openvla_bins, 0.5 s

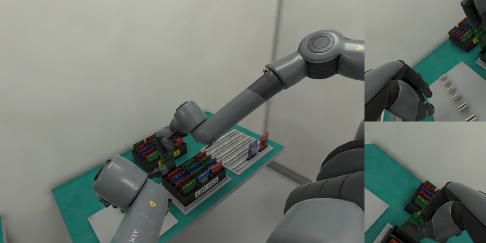R -54 114 791, 3 84 54, -66 -39 64, 0, tips 17 40 123, 24 53 125, 6 53 124, -14 43 56. L -155 211 580, 4 82 57, 63 42 -65, 10, tips 16 -34 123, 25 -60 124, 6 -60 124, -13 -40 67. Camera 643, -9 -85 -52

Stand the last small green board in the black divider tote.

132 163 149 127 129 129 0 128 128 128 128 128 128 128 128 128 128 128 128 128 128 128 128 128 128 24 128 128 128 128 128 128 128 128 128 128 128 128
